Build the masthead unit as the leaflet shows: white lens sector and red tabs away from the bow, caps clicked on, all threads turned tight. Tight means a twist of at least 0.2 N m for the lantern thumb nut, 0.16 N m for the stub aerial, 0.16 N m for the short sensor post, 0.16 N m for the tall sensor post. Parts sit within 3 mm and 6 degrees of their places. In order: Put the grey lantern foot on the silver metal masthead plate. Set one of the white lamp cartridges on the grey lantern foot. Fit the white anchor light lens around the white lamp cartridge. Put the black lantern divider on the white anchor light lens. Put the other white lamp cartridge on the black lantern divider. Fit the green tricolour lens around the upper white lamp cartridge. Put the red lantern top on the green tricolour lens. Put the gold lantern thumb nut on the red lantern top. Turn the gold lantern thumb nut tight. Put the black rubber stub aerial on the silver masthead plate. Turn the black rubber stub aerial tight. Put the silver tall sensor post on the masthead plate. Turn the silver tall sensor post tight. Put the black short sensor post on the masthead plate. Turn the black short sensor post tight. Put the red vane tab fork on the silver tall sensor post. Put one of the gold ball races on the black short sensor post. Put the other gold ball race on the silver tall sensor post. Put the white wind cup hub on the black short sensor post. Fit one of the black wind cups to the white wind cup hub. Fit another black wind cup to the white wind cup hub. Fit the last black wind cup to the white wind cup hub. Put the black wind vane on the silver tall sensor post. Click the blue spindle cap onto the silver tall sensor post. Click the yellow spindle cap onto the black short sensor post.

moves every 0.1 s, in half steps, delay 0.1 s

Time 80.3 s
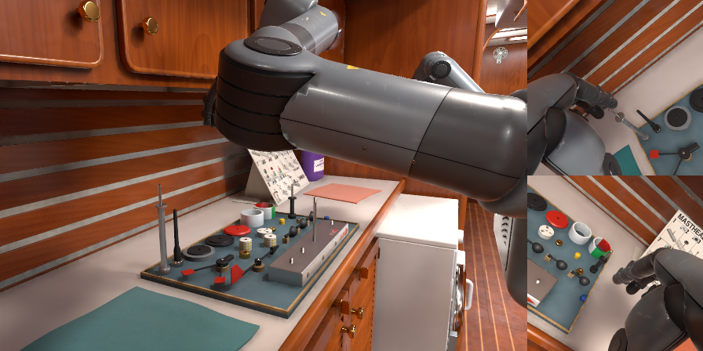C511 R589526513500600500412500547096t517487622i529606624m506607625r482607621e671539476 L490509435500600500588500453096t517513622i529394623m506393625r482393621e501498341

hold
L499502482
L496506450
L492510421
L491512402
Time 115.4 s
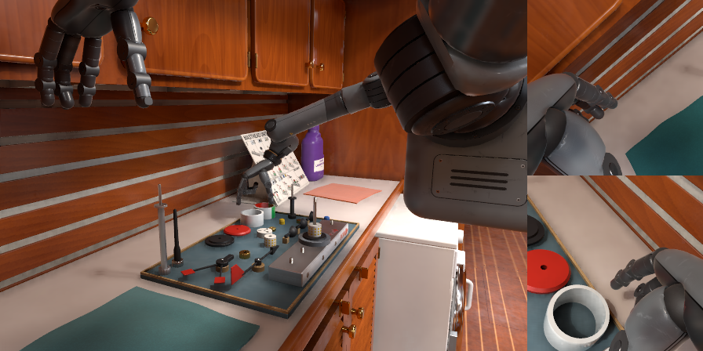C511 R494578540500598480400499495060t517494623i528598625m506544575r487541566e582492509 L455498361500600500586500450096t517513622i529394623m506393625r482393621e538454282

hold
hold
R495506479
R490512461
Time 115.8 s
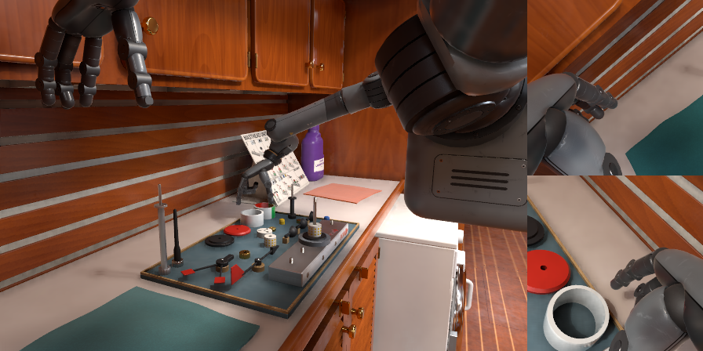C511 R494578540500598479400500495060t517494623i528598625m506544575r487541566e582492509 L455498361500600500586500450096t517513622i529394623m506393625r482393621e538454282

R490524464
R493536475499500501500t500503500i500497500
R497538486t500505500i500495500
R498530496t500505500
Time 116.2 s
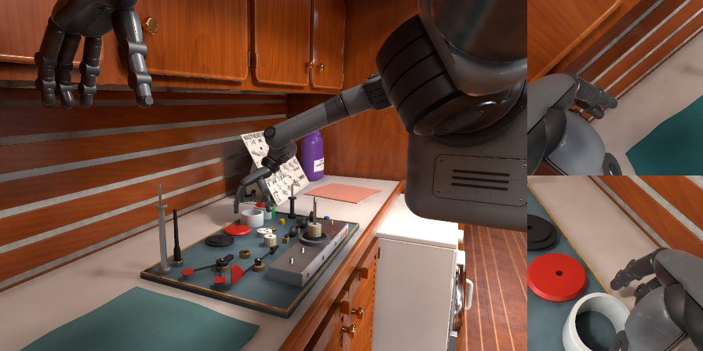C511 R492584533500598479400499495057t517496624i528596625m506544575r487541566e582493509 L455498360500600500586500450096t517513622i529394623m506393625r482393621e538454282

R500516500t500505500i500496500
Rt500505500i500496500
R500498500500502500500t500505500i500496500
Rt500505500i500496500
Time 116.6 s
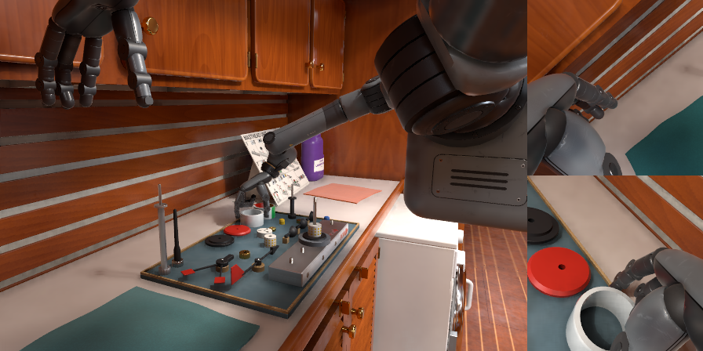C511 R492586533500598479400499495048t517502624i528590625m506544575r487541566e581495508 L455498361500600500586500450096t517513622i529394623m506393625r482393621e538454282

Rt500501500i500499500
Rt500506500i500494500m500500499r500500499
Rt500512500i499488500m500500497r500500497
Rt501517500i499484500
Rm500500497r500500497
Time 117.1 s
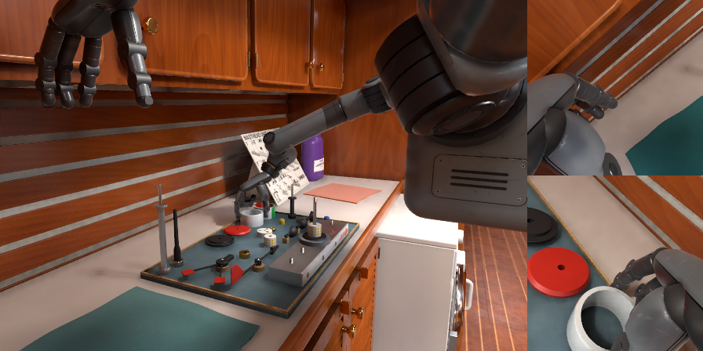C511 R492587533500598479400499496045t516504623i527589625m506544574r487541565e581495508 L455498361500600500586500450096t517513622i529394623m506393625r482393621e538454282

Rt502518499i499483499m500500497r500500497
R501496499500498500500m500500497
R509476487500492500500m500500497r500500497
R519454471500484500500t503517500m500500497
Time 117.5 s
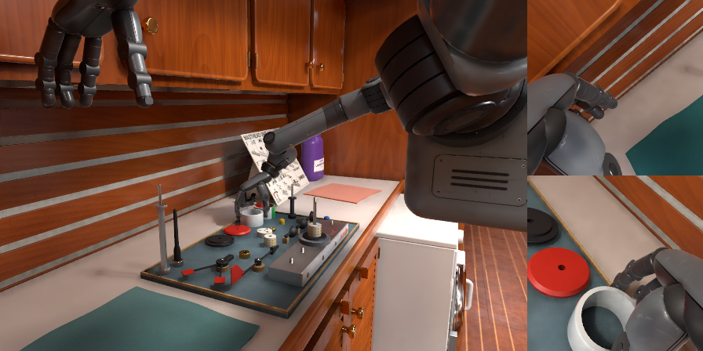C511 R492586532500598479400499495044t516505623i527588625m506544570r487541561e581495508 L455498361500600500586500450096t517513622i529394623m506393625r482393621e538454282

R534440447500472500500m500500497r500501497
R549436428500464500500e551452507
R554434416500460500500m500500497r500501498e557448501
R556434410499456499500
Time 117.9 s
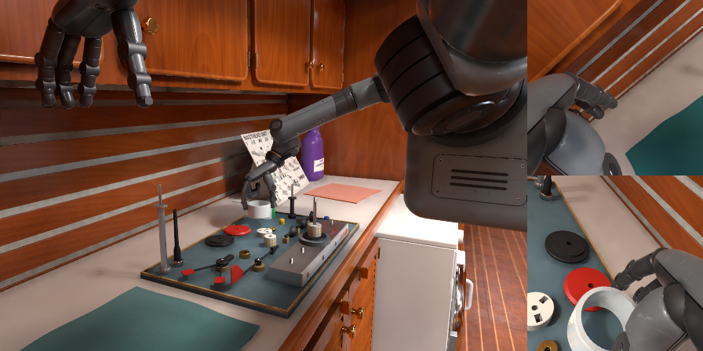C511 R498575522504598480403499477044t516505624i527588625m506544566r487541558e591487510 L455498361500600500586500450096t517513622i529394623m506393625r482393621e538454282

R558434409499456499500
R556436410499456499500m500501499r500501499
R558436409499456499500
R558434409499456499500
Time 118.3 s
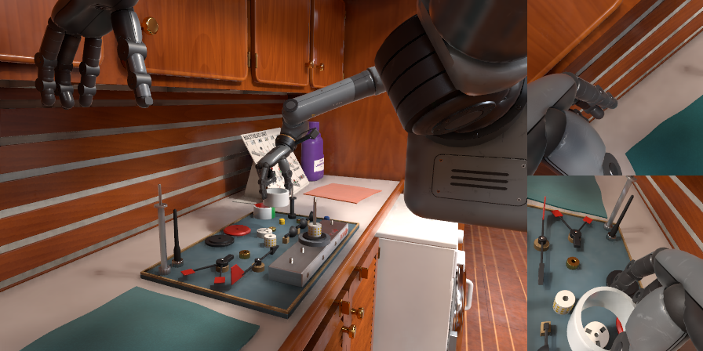C511 R511561504509598482414499448044t516505624i527588625m506544564r487542557e603478509 L455498361500600500586500450096t517513622i529394623m506393625r482393621e538454282

R558434409499456499500
R558440409499456499500e531474488
R559462407499456499500
R557496413500458497500
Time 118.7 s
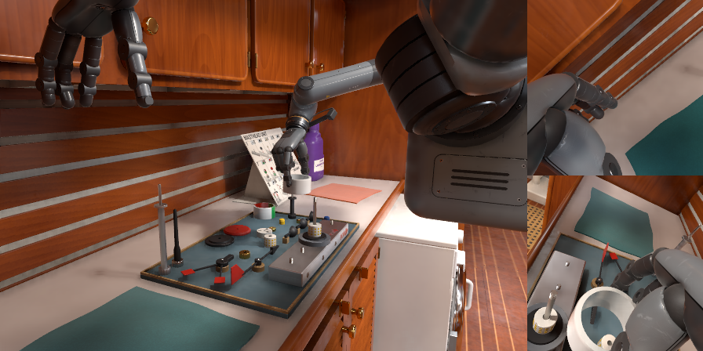C511 R523548484514598487435499424045t516505624i527588625m506545563r486543556e613473506 L455498361500600500586500450096t517513622i529394623m506393625r482393621e538454282

R536550444498470496500
R512594478499486499500
R501608496497494500500
R500594503e462526511
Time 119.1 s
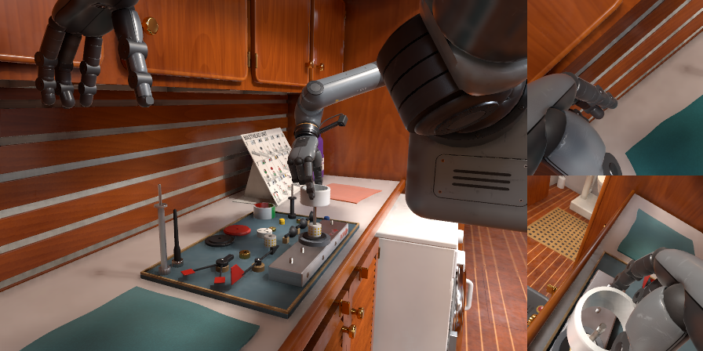C511 R531556472518598490453500412045t516505624i527588625m506545563r486543556e611474507 L456498360499600500586501450096t517513622i529394623m506393625r482393621e538454282

R501568501
R501544499t504518499
R503524497
hold
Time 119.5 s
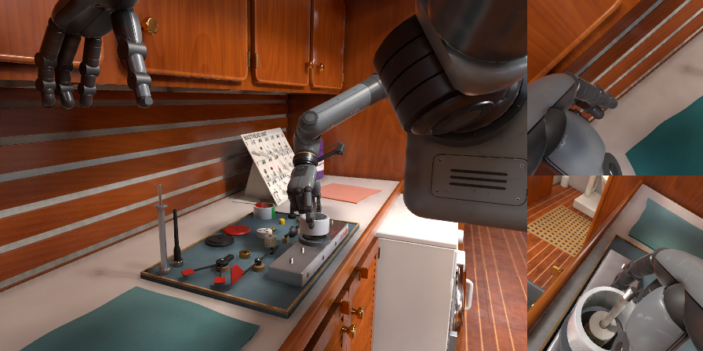C511 R531572472518598489454499411045t516505624i527588625m506545563r486543556e605479509 L455498361500600500586500450096t517513622i529394623m506393625r482393621e538454282

hold
hold
hold
R500498500
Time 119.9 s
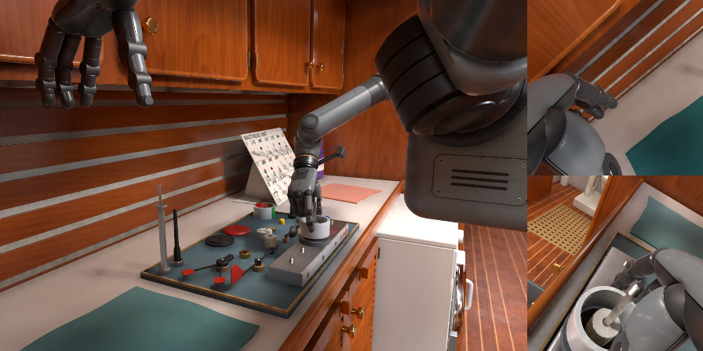C511 R531573472518598490454499411045t518505624i527588625m506545563r486543556e605480509 L455498361500600500586500450096t517513622i529394623m506393625r482393621e538454282

R499498501
R499500501
R500504500
R500508500t501517499
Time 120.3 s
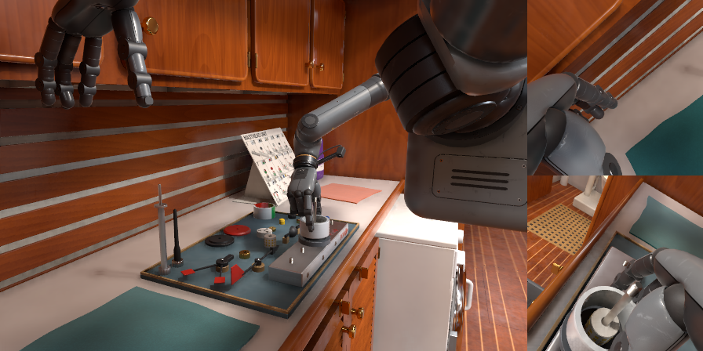C511 R531573472518598490454499411045t518505624i527588625m506545563r486543556e605480509 L455498361500600500586500450096t517513622i529394623m506393625r482393621e538454282

R500510500
R500510500
R501506501
hold
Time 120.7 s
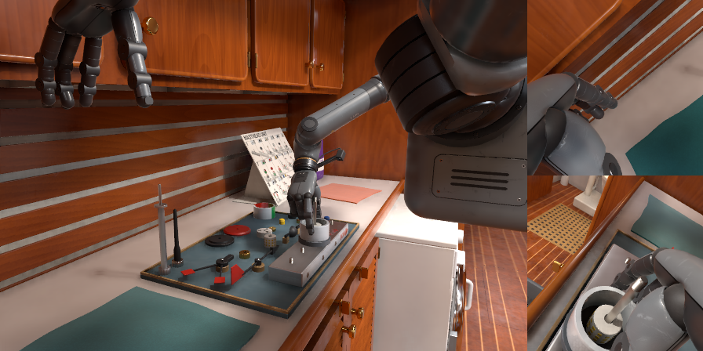C511 R531575472518598490454499411045t517505623i527588625m506545563r486543556e604481509 L455498361500600500586500450096t517513622i529394623m506393625r482393621e538454282

R500500500
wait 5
Rt501509500i499492500
Rt499500500i500499500
Rt500499500i500501500
Rt500498500i500501500
Rt500498500i500502500
Rt500498500i500502500
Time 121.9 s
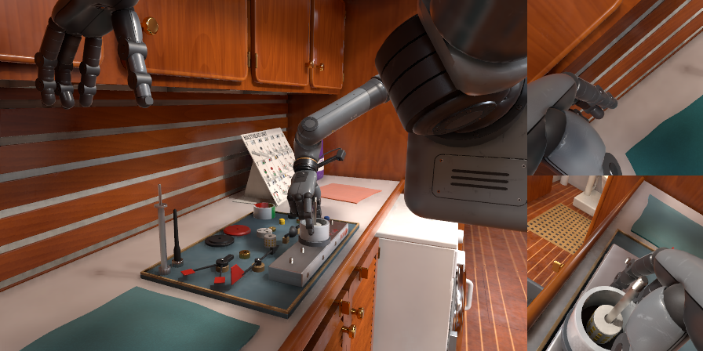C511 R531575472518598490454499411049t516502623i528591625m506545563r486543556e604481509 L455498361500600500586500450096t517513622i529394623m506393625r482393621e538454282

Rt501493500i501507500m500499504r500499504
Rt501494500i501505500m500500506r500499505
Rm500500506r500499505
Rm500500506r500499505
Rm500500505r500499505
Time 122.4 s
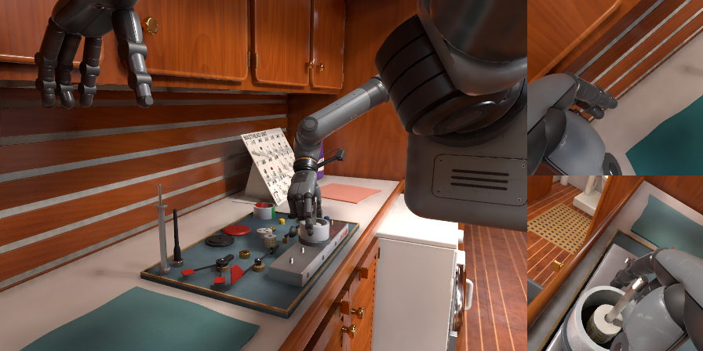C511 R531575472518598490454499411058t517496623i528596625m506544570r487541562e604481509 L455498361500600500586500450096t517513622i529394623m506393625r482393621e538454282

Rm500500504r500499504
R500484500t500498500i500503500
R500454500
R483442509500508500500
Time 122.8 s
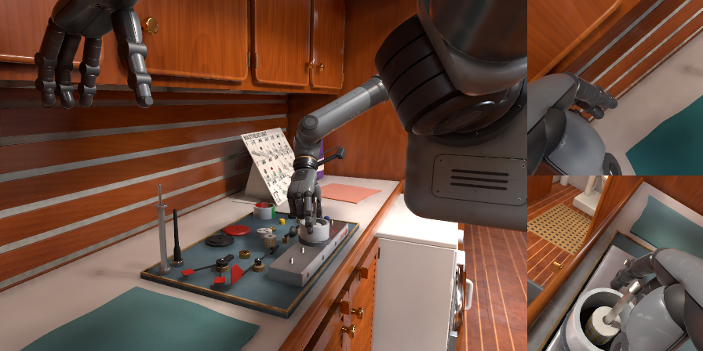C511 R531573472518598490454499411060t517495623i528598625m506544574r487540566e604480509 L455498361500600500586500450096t517513622i529394623m506393625r482393621e538454282

R453454521500520500500
R423482535500530500500
R402514546500538500500e442516506
R391536552500544500500e432522505
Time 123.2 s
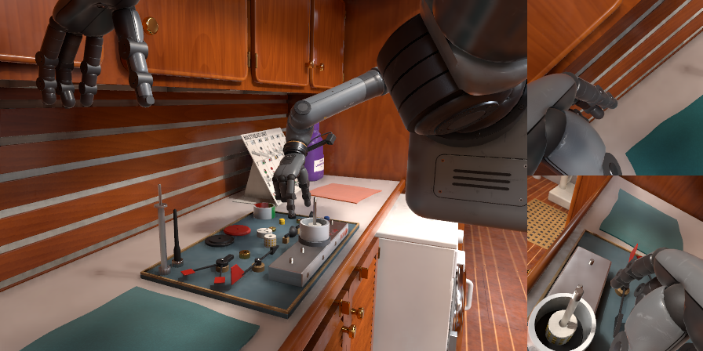C511 R520565477516598487440499420061t517494623i528599625m506544574r487540566e604478509 L456498360499600500586501450096t517513622i529394623m506393625r482393621e538454282

R391542552500546500500e428524501
R394540549501546501500e429524497
R393538550501546501500e425530493
R395538547501544501500e427528487
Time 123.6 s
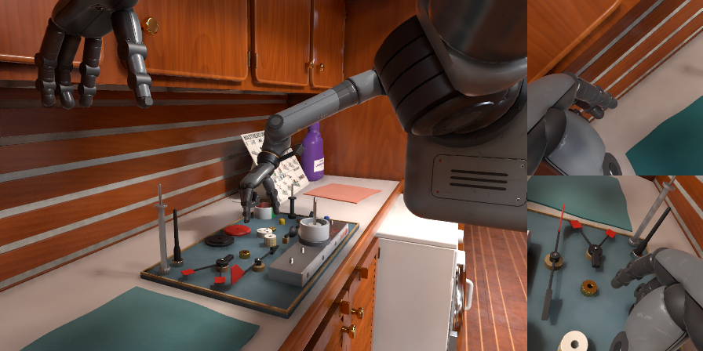C511 R496573488512598482417500444061t517494623i528599625m506544574r487540566e588483509 L455498361499600500586500450096t517513622i529394623m506393625r482393621e538454282

R397540549501544501500e426532483
R407538544503540503500e431528480
R426534535503534503500
R453524521503524503500
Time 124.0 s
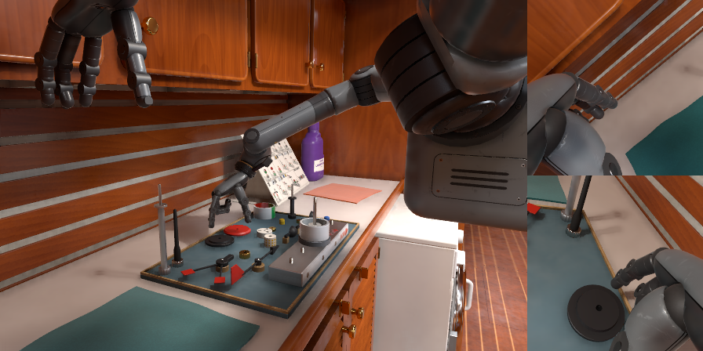C511 R475581498506598479404500471061t517494623i528599625m506544574r487540566e572490506 L455498361499600500586500450096t517513622i529394623m506393625r482393621e538454282

R479512511
hold
hold
hold
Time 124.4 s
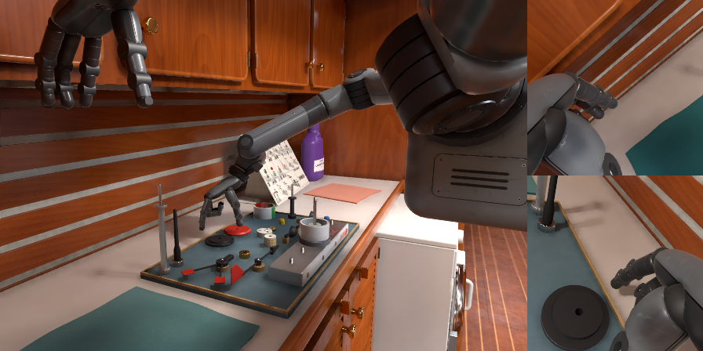C511 R471584500504598480402499479061t517494623i528599625m506544574r487540566e567493504 L455498361500600500586500450096t517513622i529394623m506393625r482393621e538454282

R499506480
R499512460497500500500
R500522459
R500532470
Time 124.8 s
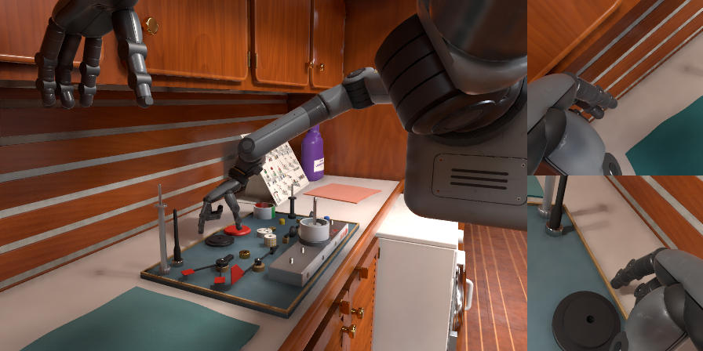C511 R471585495504598479402499479061t517494623i528599625m506544574r487540566e567492503 L455498361500600500586500450096t517513622i529394623m506393625r482393621e538454282

R501534484
R500528497
hold
R501504501
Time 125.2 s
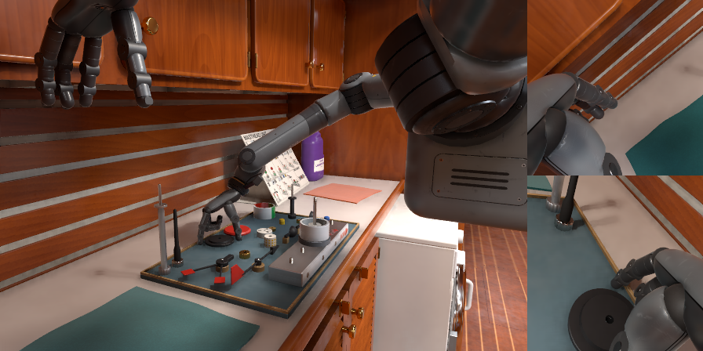C511 R470591492504598479402499479062t517493623i528599625m506544574r487540566e565495502 L455498361500600500586500450096t517513622i529394623m506393625r482393621e538454282

hold
Rt500500501
Rt500504501i500497500
Rt500506500i500494500
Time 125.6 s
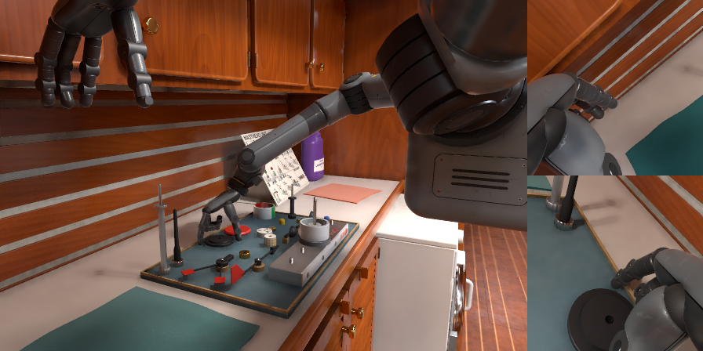C511 R470591492504598479402499479061t517494624i528599625m506544574r487540566e565496502 L455498360500600500586501450096t517513622i529394623m506393625r482393621e538454282

Rt500505500
Rt500506500i500495500
Rt499507500i499494500
Rt499508500i499494500
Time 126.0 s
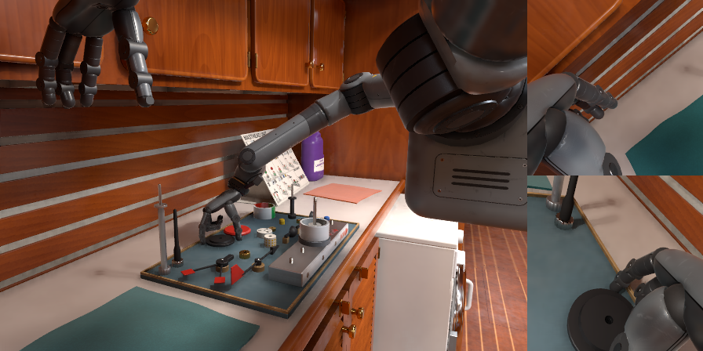C511 R471591492504598479402500479056t517495623i528592625m506544574r487540566e565495502 L456498361499600500586501450096t517513622i529394623m506393625r482393621e538454282

Rt499508501i499494500
Rt500509501i500494500
Rt500516501i499486500m500500497r500500497
Rt501525501i499479499
Rm500500497r500500497
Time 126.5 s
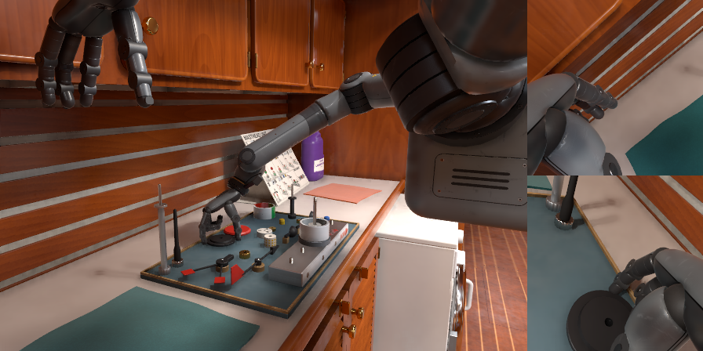C511 R471591492504598479402500479053t517497623i527588625m506544574r487540566e565495502 L456498361499600500586501450096t517513622i529394623m506393625r482393621e538454282

Rt501526500i498480498m500500497r500500497
R500504500m500500497r500500497
Rm500500497r500500497
hold
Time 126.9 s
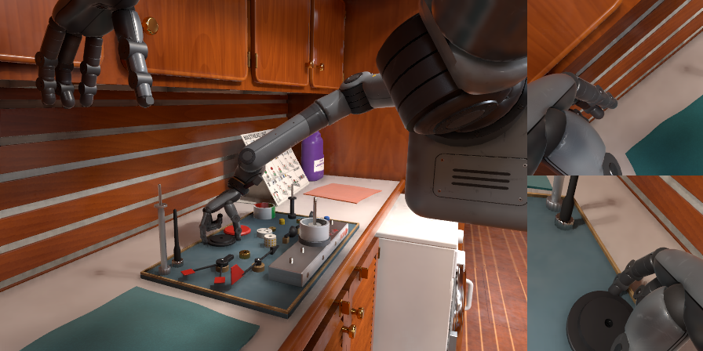C511 R471591492504598479402500479051t516498623i527587625m506544569r487540561e565495502 L456498360499600500586501450096t517513622i529394623m506393625r482393621e538454282

Rm500500497r500501497
hold
hold
R511482494499492501500t502526500m500500497r500501499e510484507
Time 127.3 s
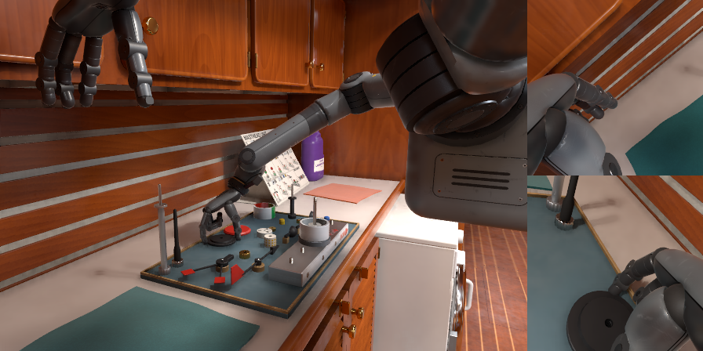C511 R471591492504598479402500479051t516498623i527587625m506544566r487541558e565495502 L456498360499600500586501450096t517513622i529394623m506393625r482393621e538454282

R525458488499482501500
R546442477499474501500
R567436467500466500500
R581434461500460500500t505525500m500501500r500501499
